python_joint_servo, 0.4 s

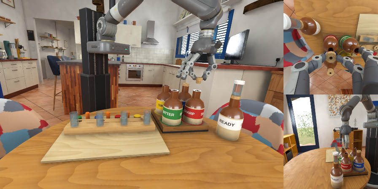R joints 0 57 1 66 -20 68 117, 757 3 276, 0 0 -100, -71 -71 0, 29, tips 0 -27 175, 30 94 176, 0 26 177, -30 95 176. Torso joints 887. Camera 936 -707 348, -58 77 -26, 79 61 5
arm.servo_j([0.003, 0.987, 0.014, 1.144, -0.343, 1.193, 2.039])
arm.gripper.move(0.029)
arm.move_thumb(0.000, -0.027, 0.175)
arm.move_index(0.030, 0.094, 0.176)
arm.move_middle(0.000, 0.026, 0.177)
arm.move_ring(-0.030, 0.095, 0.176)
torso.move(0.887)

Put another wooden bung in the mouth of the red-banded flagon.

arm.servo_j([0.004, 1.006, 0.014, 1.145, -0.332, 1.166, 2.047])
arm.gripper.move(0.015)
arm.move_thumb(0.000, -0.006, 0.168)
arm.move_middle(0.000, -0.005, 0.164)
arm.move_ring(-0.030, 0.095, 0.177)
